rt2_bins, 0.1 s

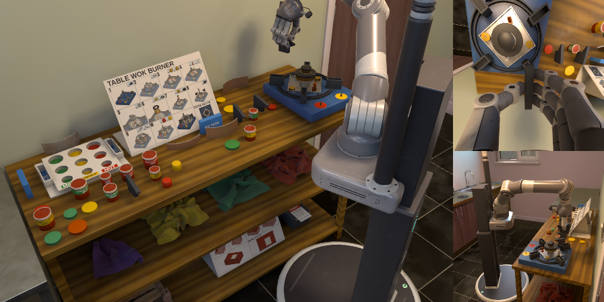R 563 -424 256, 8 13 -99, 27 95 15, 9, tips 0 -17 175, 30 15 178, 0 15 178, -30 15 178. Base. Camera -248 1164 1010, 47 -65 -60, -83 -56 -4

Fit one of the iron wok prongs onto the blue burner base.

0 128 129 128 128 128 128 255 128 128 128 128 128 128 128 128 128 128 128 128 128 128 122
